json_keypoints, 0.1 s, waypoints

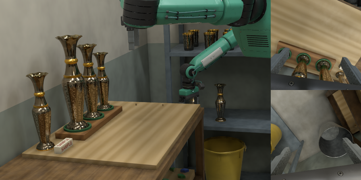R 561 -127 746, 0 0 -100, 0 100 0, 110. L 438 390 1167, 1 2 -100, -55 84 1, 110. Base. Camera -692 1599 1394, 67 -71 -24, -74 -67 -6
{"right": {"points": [560.6, -127.0, 866.4, 561.0, -191.7, 746.2, 560.5, -61.7, 746.5]}, "left": {"points": [437.7, 387.7, 1287.4, 402.8, 444.3, 1168.3, 474.0, 335.7, 1166.7]}, "base": [0.0, 0.0, 0.000]}

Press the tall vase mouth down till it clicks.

{"right": {"points": [561.6, -125.8, 865.8, 561.5, -190.9, 745.8, 561.5, -60.9, 745.7]}, "left": {"points": [428.9, 376.1, 1271.5, 394.0, 430.8, 1151.5, 464.5, 321.7, 1151.5]}, "base": [0.0, 0.2, -0.001]}
